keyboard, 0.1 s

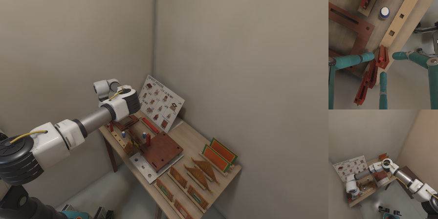R -330 906 796, 0 100 0, -74 0 -67, 42, tips 0 -27 199, 24 14 200, -24 14 200. Base. Camera 1037, 5 69 72, 100 -7 0

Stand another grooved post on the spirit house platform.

-
